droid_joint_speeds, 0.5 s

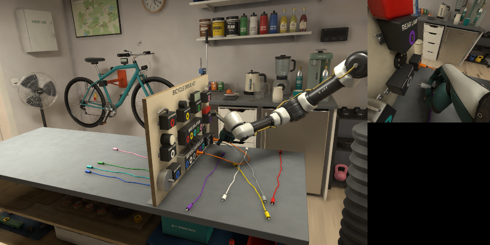R joints 0 49 79 7 -99 153, 289 -692 56, 23 -43 -87, -88 -47 0, 1, tips 17 35 106, 18 57 108, 6 45 62, -10 43 56, -22 42 51. Torso joints 412. Base. Camera 1125 264 560, -52 -80 -29, -83 56 -5

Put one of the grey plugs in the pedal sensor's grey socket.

[0.38, -0.13, -0.41, -0.19, -0.01, -0.08, 1.00, 0.000, 0.000, 0.000, 0.000, 0.000, 0.000, 0.000, 0.000, 0.000, 0.000, 0.000, 0.000, 0.000, 0.000, 0.000, 0.000, 0.000, 0.000, 0.000]
